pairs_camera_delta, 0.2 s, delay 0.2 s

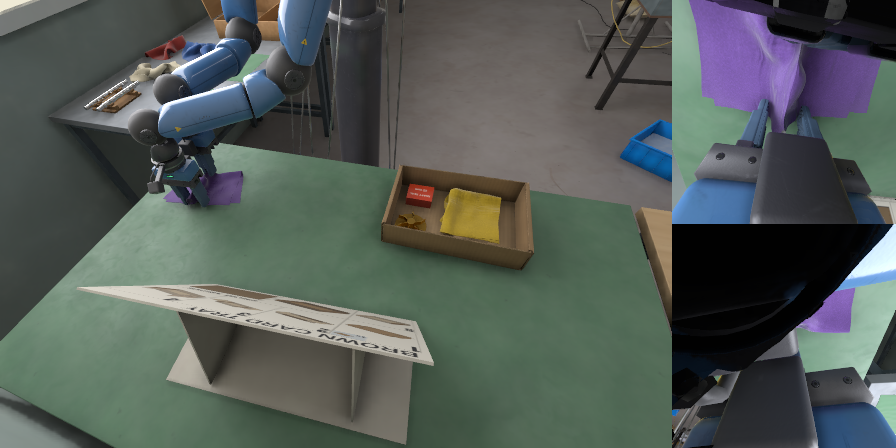R -354 -152 877, 8 66 74, -97 -12 21, 3. L -374 -65 834, 9 62 78, 97 12 -21, 43. Base. Camera 578, -9 -64 -76

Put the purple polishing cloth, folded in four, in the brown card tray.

R: position x=+0 y=+0 z=+0 rotation rx=+0.1 ry=+0.0 rz=+0.0 grip=-3 | L: position x=+0 y=+0 z=+0 rotation rx=-0.1 ry=+0.0 rz=+0.0 grip=+18 | base forward=+0 left=+0 turn_left=+0.0
